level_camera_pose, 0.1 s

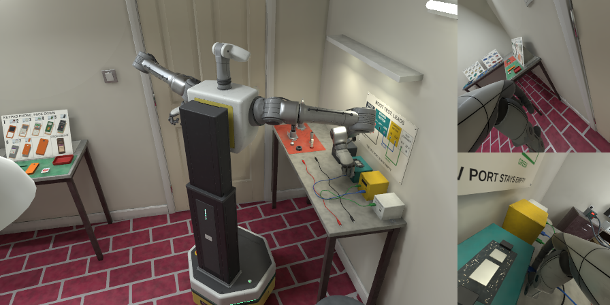R 591 1057 1387, 10 99 -2, 9 -3 -100, 0, tips 18 40 121, 19 62 122, 7 49 67, -11 47 61. L -369 912 1800, -5 100 8, 100 5 1, 15, tips 16 -29 122, 18 -73 124, 7 -47 80, -11 -43 71. Base. Camera 1894, -3 53 85, 100 5 0
R648764597510599498509497400000t500500500i500500500m500500500r500500500 L408728700495600508600505501015t500500500i500500500m500500500r500500500 B500500500

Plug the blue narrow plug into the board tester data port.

R649764597510599498508497400000t510517493i503484491
